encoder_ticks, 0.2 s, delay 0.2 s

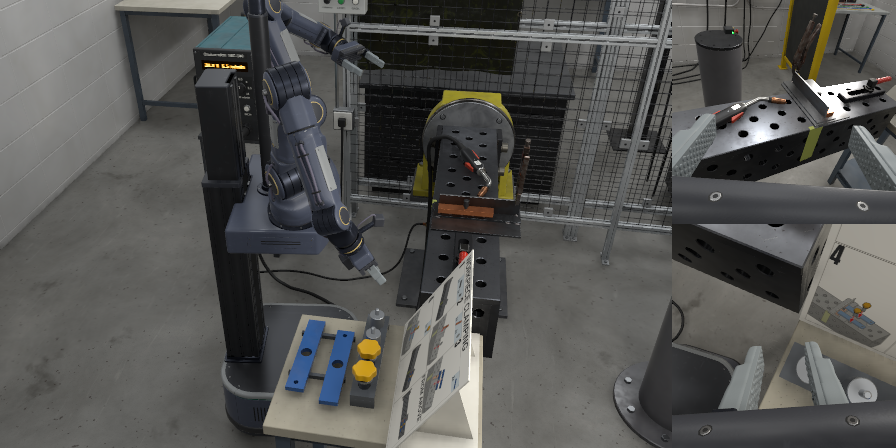R joints 54 7 -9 126 45 35 55, 293 -424 173, 49 19 -85, 36 -93 0, 34. L joints 32 -24 -34 123 48 85 65, 262 338 426, 76 -57 -30, -58 -81 6, 110. Torso joints 520. Base. Camera 277 -1718 1177, -5 83 -55, 100 5 -2
2667,2131,1947,3485,2562,2444,2677,34,2413,1775,1660,3445,2599,3013,2782,110,520,0,0,2048

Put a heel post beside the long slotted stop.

2726,2145,1905,3459,2606,2478,2632,34,2413,1774,1660,3445,2599,3013,2782,110,520,0,0,2048
